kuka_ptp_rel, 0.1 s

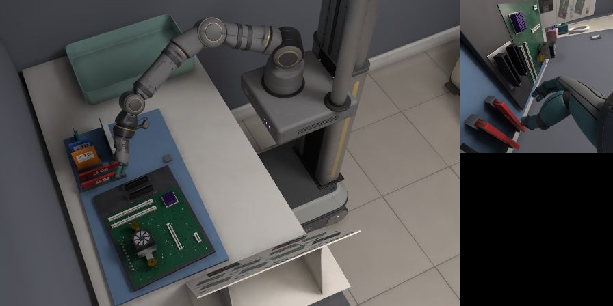R joints 22 63 47 63 -9 27 -95, 699 109 91, 57 -11 -81, 19 98 0, 42, tips 12 12 105, 20 66 105, 6 66 105. Torso joints 515. Base. Camera 723 1065 1398, -23 -54 -81, -91 42 -2

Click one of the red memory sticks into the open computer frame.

PTP_REL {A1 -0.11, A2 1.72, A3 0.87, A4 -1.82, A5 -0.21, A6 0.80, A7 -2.44}
